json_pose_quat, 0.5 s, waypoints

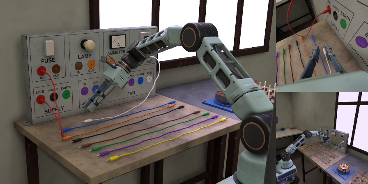R 695 128 71, 15 70 -70, 98 -22 0, 24. Base. Camera -421 831 504, 74 -62 -28, -64 -77 2
{"arm": {"position": [0.695, 0.128, 0.071], "rotation": [0.243, -0.720, -0.576, -0.300], "gripper": 0.024}, "base": [0.000, 0.000, 0.000]}

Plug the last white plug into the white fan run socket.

{"arm": {"position": [0.698, 0.125, 0.022], "rotation": [0.246, -0.719, -0.579, -0.297]}}
